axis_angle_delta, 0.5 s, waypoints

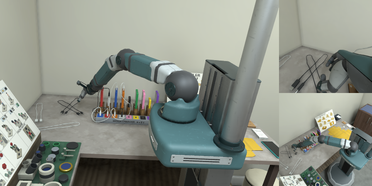R 522 -652 87, 56 -6 -83, -4 -100 4, 18, tips 17 24 107, 17 70 108, 6 44 74. Base. Camera 275 740 707, -9 -93 -37, -99 6 10

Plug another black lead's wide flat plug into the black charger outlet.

position: 0.5 -1.1 -2.4; rotation: 0.05 -0.75 -0.66 2.1; gripper: 1.7; thumb: 0.0 0.0 0.0; index: -0.1 0.0 0.0; middle: 0.0 0.0 0.0
base: 0.0 0.0 0.0
